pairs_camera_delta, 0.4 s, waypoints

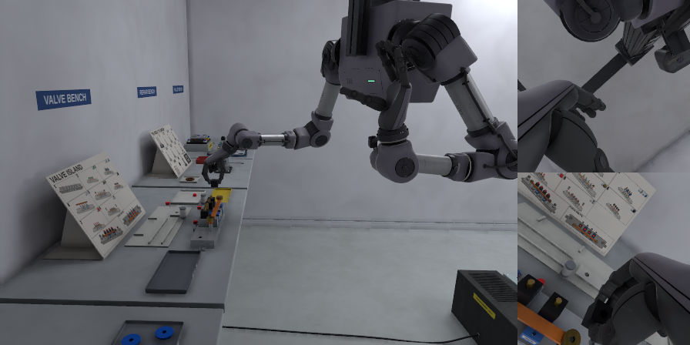R -183 34 1510, -1 97 24, -100 -2 2, 23, tips 14 27 124, 22 65 125, 5 65 125, -12 43 56, -28 40 51. L 222 -218 777, -78 -60 -19, -63 76 15, 96, tips 15 12 123, 26 -105 124, 5 -106 125, -16 -106 122, -40 -102 103. Base. Camera 545, 1 -97 -24

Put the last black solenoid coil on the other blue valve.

R: position x=-9 y=+43 z=-142 rotation rx=+0.0 ry=+0.0 rz=-0.1 grip=-15 thumb thumb_x=+3 thumb_y=+22 thumb_z=-7 index index_x=-1 index_y=-12 index_z=-3 middle middle_x=+0 middle_y=-10 middle_z=-4 ring ring_x=+0 ring_y=+0 ring_z=+0 little little_x=+0 little_y=+0 little_z=+0 | L: position x=+0 y=+0 z=+0 thumb thumb_x=+0 thumb_y=+0 thumb_z=+0 index index_x=+0 index_y=+0 index_z=+0 middle middle_x=+0 middle_y=+0 middle_z=+0 | base forward=+0 left=+0 turn_left=+0.0
